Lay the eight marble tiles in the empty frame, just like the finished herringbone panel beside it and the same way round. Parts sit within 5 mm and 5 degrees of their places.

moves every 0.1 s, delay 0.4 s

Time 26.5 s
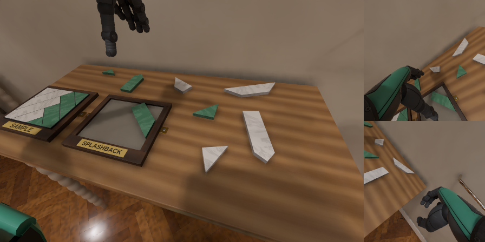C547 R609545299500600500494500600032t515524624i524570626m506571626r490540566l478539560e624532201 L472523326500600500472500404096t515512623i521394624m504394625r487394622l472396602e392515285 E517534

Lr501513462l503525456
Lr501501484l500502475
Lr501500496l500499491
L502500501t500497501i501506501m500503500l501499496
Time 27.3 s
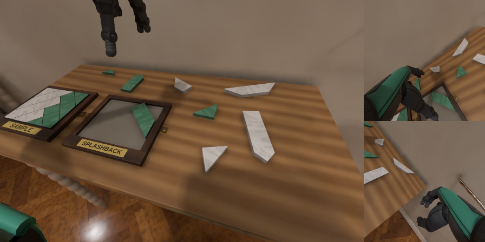C547 R609545299500600500494500600032t515524624i524570626m506571626r490540566l478539560e624532201 L472523326500600500472500404096t515512623i523396625m506394625r490460567l479461561e392515285 E517534

L549516521500493500500t500495500i500504500m500505500
L556519524500492500500t500494500i500503500m500505500e549490528
L561520526501492500500t500495500i500502500m500501500e555491526
L562521527501492500500t500487500i500504500m500505500r500500498l500500498e560494523
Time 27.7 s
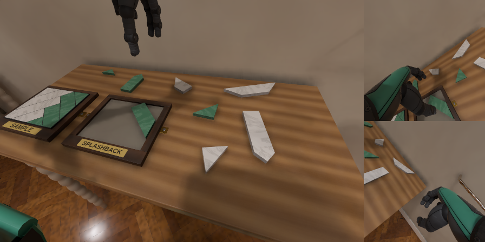C547 R609545299500600500494500600032t515524624i524570626m506571626r490540566l478539560e624532201 L483527331500600500477500403072t515497624i524411626m506409625r490460566l479461560e400513292 E517534

L563521527501491500500t500497500i500502500m500502500r500500499l500501500e564495518
L562520527501491499500t500502500i500501500r500500501l500500501
L562521527502491499500r500500501l500500501
L562520528502492499500
